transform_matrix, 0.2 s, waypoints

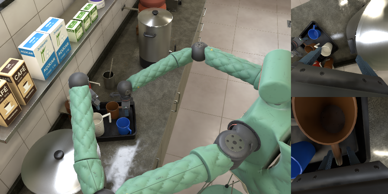R 765 255 944, -1 0 -100, 77 -64 0, 44. L 665 558 1263, 0 0 -100, 0 100 0, 110. Camera -119 886 2257, 50 -45 -74, -67 -74 0
right matrix: 0.643 0.766 -0.005 0.765 0.766 -0.643 -0.001 0.255 -0.004 -0.003 -1.000 0.944; gripper: 0.044
left matrix: -1.000 0.000 -0.003 0.665 0.000 1.000 0.000 0.558 0.003 0.000 -1.000 1.263; gripper: 0.110

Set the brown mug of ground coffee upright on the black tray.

right matrix: 0.643 0.766 -0.005 0.765 0.766 -0.643 -0.001 0.255 -0.004 -0.003 -1.000 0.947
left matrix: -1.000 0.000 -0.002 0.665 0.000 1.000 0.000 0.558 0.002 0.000 -1.000 1.263
